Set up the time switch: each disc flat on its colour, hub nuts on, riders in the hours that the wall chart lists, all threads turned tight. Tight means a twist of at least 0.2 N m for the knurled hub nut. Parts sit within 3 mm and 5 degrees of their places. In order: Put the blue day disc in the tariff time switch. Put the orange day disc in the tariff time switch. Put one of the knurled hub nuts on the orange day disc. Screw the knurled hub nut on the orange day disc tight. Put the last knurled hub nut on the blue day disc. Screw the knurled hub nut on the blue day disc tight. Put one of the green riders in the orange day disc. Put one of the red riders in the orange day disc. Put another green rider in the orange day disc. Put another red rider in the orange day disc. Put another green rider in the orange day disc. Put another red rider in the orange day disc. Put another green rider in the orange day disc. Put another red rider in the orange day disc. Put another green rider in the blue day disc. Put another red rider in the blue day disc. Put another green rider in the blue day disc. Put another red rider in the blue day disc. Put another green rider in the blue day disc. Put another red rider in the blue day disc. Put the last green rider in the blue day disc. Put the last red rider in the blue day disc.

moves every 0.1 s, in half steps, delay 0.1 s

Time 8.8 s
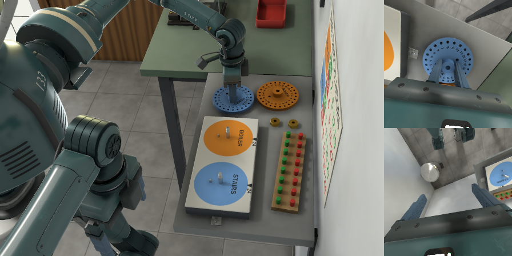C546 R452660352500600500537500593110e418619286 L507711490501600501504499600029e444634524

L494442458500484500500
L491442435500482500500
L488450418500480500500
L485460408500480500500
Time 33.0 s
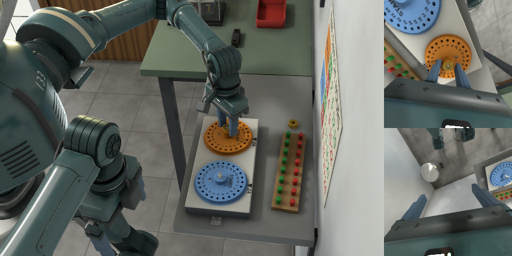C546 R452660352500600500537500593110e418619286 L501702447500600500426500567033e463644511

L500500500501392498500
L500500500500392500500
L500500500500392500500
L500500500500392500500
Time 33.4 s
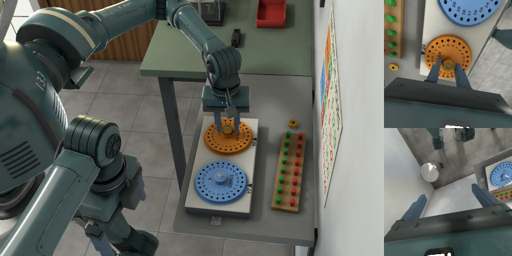C546 R452660352500600500537500593110e418619286 L501702447501600500400501491033e463644511

L500500500500392500500e499496502
L500500500500392500500
L500500500500392500500
L500500500500392500500
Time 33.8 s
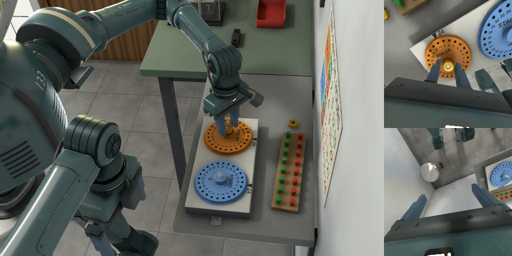C546 R452660352500600500537500593110e418618286 L501702447500600500438500421033e463644511

L500500500501392498500
L500500500501390498500
L500500500500392500500
L500500500500392500500
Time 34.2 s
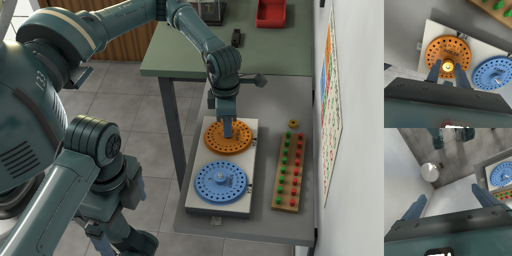C546 R452660352500600500537500593110e418618286 L501702447501600501516501401033e463645511

L500500500500392500500
L500500500498392499500e500496500
L500500500500392500500
L500500500500392500500
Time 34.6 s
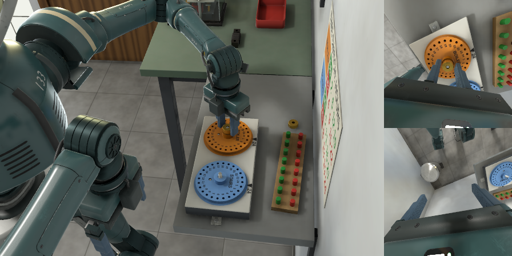C546 R452660352500600500537500593110e418618286 L501702447501600500583500445033e463645511

L500500500500392500500
L500500500500400500500
L500500500500438500500
L500500500500478500500
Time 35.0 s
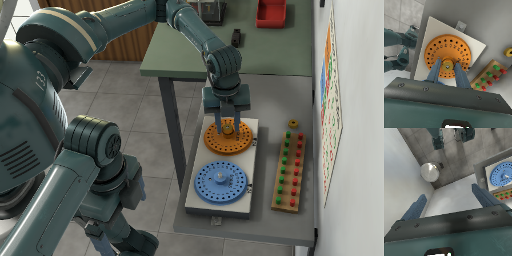C546 R452660352500600500537500593110e418618286 L501702447501600501599499511033e463646511

L500500500500496500500
L500500500500500500479
hold
hold
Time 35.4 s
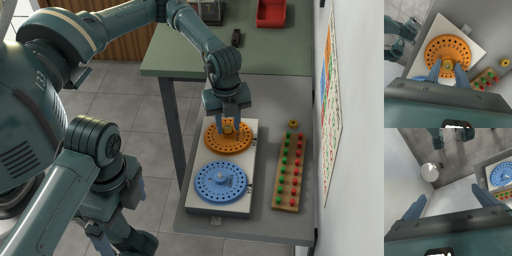C546 R452660352500600500537500593110e418618286 L501702447501600501598499521031e463646511

hold
hold
hold
L502500501500546500500
L502500501500592500500
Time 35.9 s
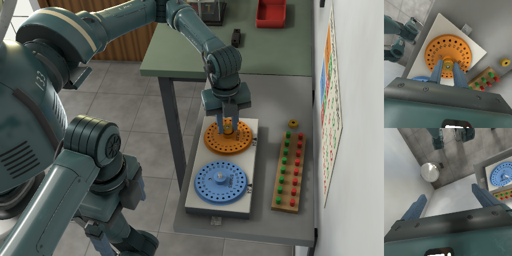C546 R452660352500600500537500593110e418618286 L501702447500600501598500521025e463646511

L502500501500606500500
L502500501500608500500e502490501
L502500501500610500500
L502500501500610500500
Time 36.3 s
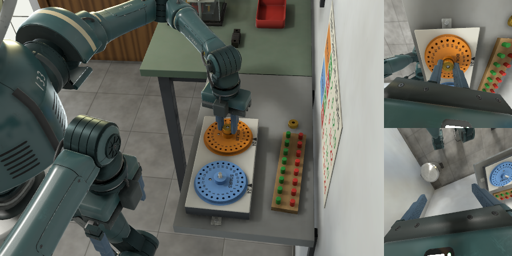C546 R452660352500600500537500593110e418618286 L501702447500600501586500449025e463645511

L502500501500610500500
L502500501500610500500
L502500501500610500500
L502500501500608500500
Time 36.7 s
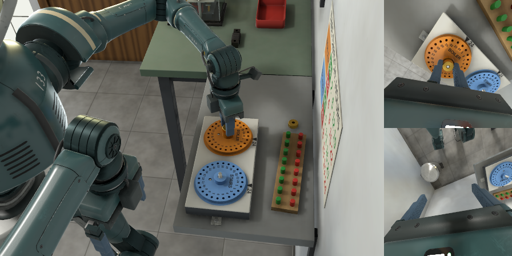C546 R452660352500600500537500593110e418618286 L501702447500600500511500401025e463645511

L502500501500608500500
L502500501500610500500
L502500501500610500500
L502500501500610500500
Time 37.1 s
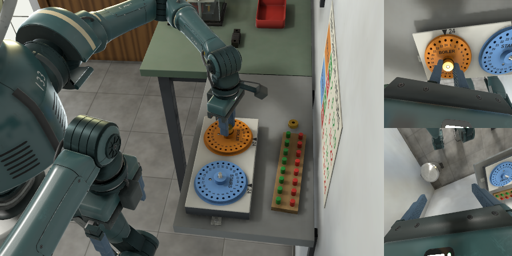C546 R452660352500600500537500593110e418618286 L501703447500600501443501418025e463645511

L502500501500610500500e502490501
L502500501500608500500
L502500501500610500500
L502500501500610500500
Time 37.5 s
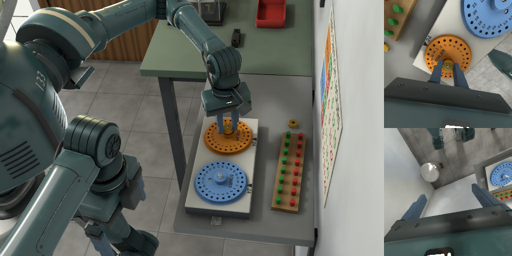C546 R452660352500600500537500593110e418619286 L501703447501600501400501496025e463644511

L502500501500610500500
L502500501500610500500
L502500501500610500500
L502500501500610500500
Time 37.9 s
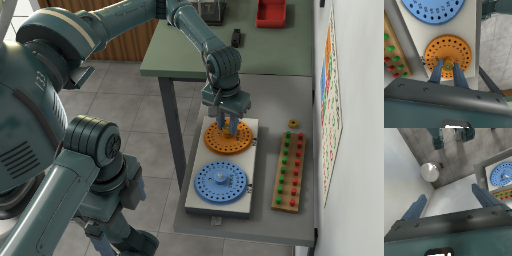C546 R452660352500600500537500593110e418619286 L501703447501600500429500571025e463644511

L502500501500608500500
L502500501500608500500
L502500501500610500500
L502500501500610500500e503492499
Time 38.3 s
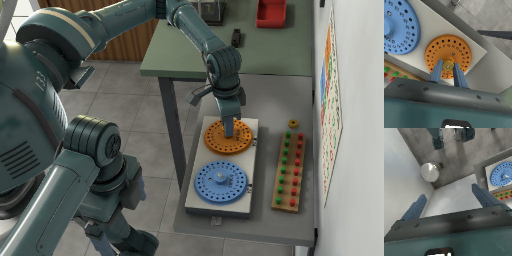C546 R452660352500600500537500593110e418619286 L501703447501600500493500600025e463644511

L502500501500608500500
L502500501500600500510
L502500501501564498507
hold
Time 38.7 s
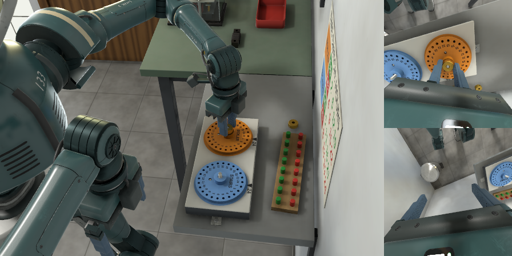C546 R452660352500600500537500593110e418619286 L501703447501600500571500570033e463643511

L498502499500504500500
L498502499502492501500
L500500500500454500500
L500500500500414500500
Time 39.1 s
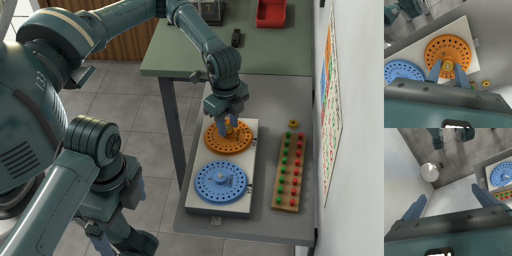C546 R452660352500600500537500593110e418619286 L501703447501600501573499569032e463643511

L500500500500394500500
L500500500500392500500
L500500500498392499500
L500500500498392499500
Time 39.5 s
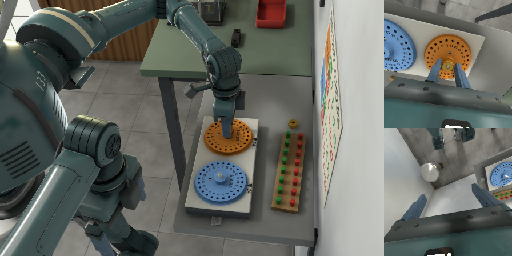C546 R452660352500600500537500593110e418619286 L501703447501600501499499600032e463644511

L500500500500392500500e499498502
L500500500500392500500
L500500500500392500500
L500500500500392500500
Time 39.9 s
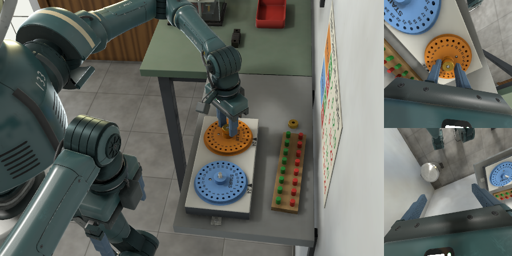C546 R452660352500600500537500593110e418618286 L501703447501600501433500574032e463644511

L500500500500392500500
L500500500500390500500
L500500500500390500500e499496502
L500500500500392500500
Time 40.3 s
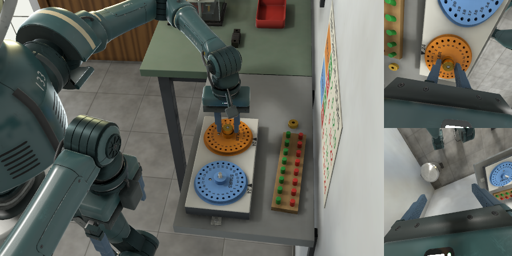C546 R452660352500600500537500593110e418618286 L501703447500600501400500490032e463644511

L500500500501392498500
L500500500501392498500
L500500500500392500500
L500500500498392499500
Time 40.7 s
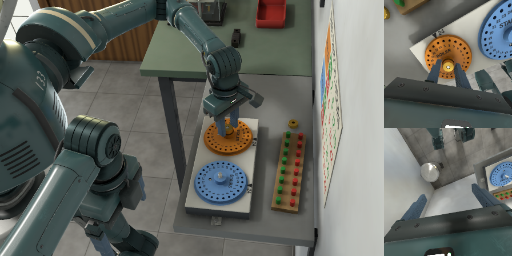C546 R452660352500600500537500593110e418618286 L501703447501600501431501427032e463644511

L500500500498392499500
L500500500500392500500
L500500500500392500500
L500500500500392500500e503494499
